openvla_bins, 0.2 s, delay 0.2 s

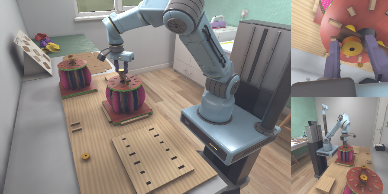R -127 -127 825, 0 85 53, 92 20 -32, 35. Base. Camera 540, 0 -85 -53

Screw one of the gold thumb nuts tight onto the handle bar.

130 131 123 128 52 81 122 128 128 128
